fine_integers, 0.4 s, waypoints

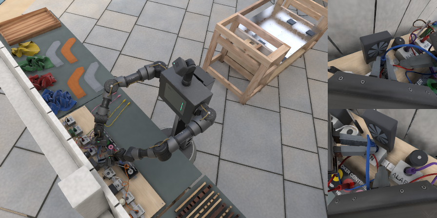R 721 -116 60, 36 43 -83, 76 -65 0, 0. L 753 -50 71, 64 -50 -58, -61 -79 0, 12. Base. Camera 923 640 1745, -41 -38 -83, -77 63 9
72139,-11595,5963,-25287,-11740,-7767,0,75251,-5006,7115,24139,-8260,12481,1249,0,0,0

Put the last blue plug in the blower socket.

72157,-11610,5909,-25285,-11738,-7759,49,75319,-5098,7189,24136,-8257,12474,2749,-1,-1,1
